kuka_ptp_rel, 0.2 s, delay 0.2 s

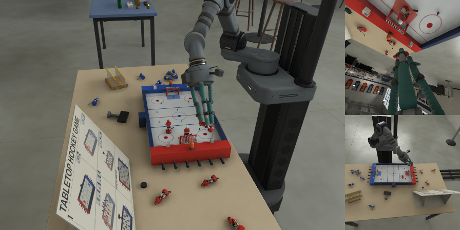R joints 39 -83 29 106 50 39 -3, 431 334 147, -4 62 -78, -21 -77 -60, 29. Torso joints 705. Base. Camera 723 1150 739, -16 -82 -55, -98 19 1

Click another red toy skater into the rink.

PTP_REL {A1 6.33, A2 -3.00, A3 0.64, A4 0.30, A5 3.09, A6 1.08, A7 -13.39}
GRIP(21.9)
